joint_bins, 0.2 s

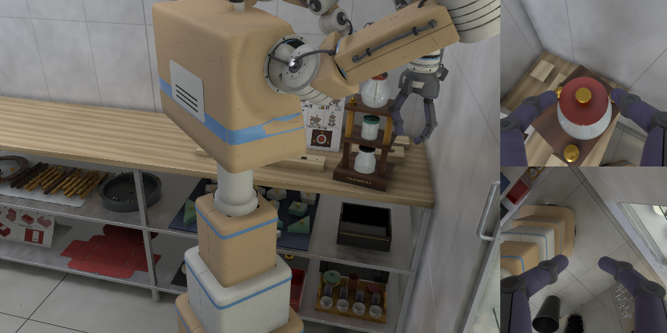R joints 148 54 -123 137 -78 33 -105, 265 -333 420, 0 0 -100, 3 -100 0, 33, tips 0 -25 146, 0 24 147. L joints 109 15 -108 91 -53 -23 -121, 581 81 406, 70 -20 -69, -26 -97 2, 59, tips 0 38 146, 0 -38 146. Torso joints 646. Base. Camera -486 -916 838, 44 75 -49, 86 -51 0

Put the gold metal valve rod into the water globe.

128 128 128 128 128 128 128 67 128 128 128 128 128 128 131 131 130 135 124 128 132 120 128 128 128 128 128 128 128 128 128 128
